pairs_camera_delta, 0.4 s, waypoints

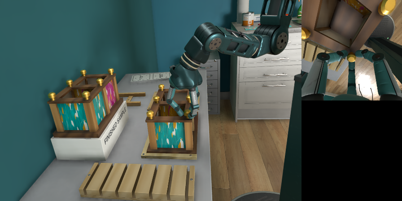R 119 37 799, 12 91 40, 98 -3 -22, 24, tips 0 -21 151, 17 10 151, -17 10 151. Base. Camera 525, -11 -91 -40

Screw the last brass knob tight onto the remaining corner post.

position x=+0 y=-1 z=+0 rotation rx=+1.1 ry=+7.0 rz=+3.2 grip=-20 thumb thumb_x=+0 thumb_y=+19 thumb_z=-10 index index_x=-25 index_y=-14 index_z=-16 middle middle_x=+26 middle_y=-15 middle_z=-16 | base forward=+0 left=+0 turn_left=+0.0
